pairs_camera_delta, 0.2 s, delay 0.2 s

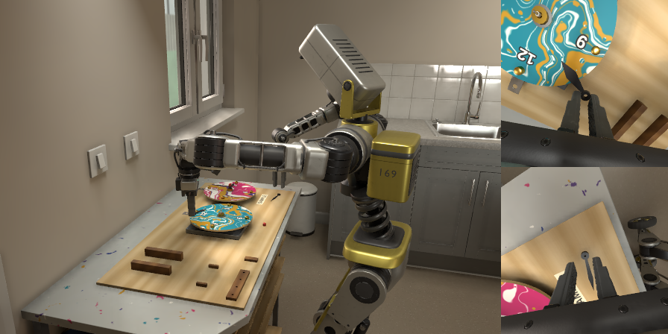R 121 74 1733, -1 95 30, 88 15 -46, 25. L -191 144 1336, 1 95 30, 6 30 -95, 13. Base. Camera 651, 1 -95 -30

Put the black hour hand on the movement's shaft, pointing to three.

R: position x=+0 y=+0 z=+0 | L: position x=+66 y=-23 z=+67 rotation rx=+0.4 ry=-21.4 rz=-7.5 grip=-13 | base forward=+0 left=+0 turn_left=+0.0
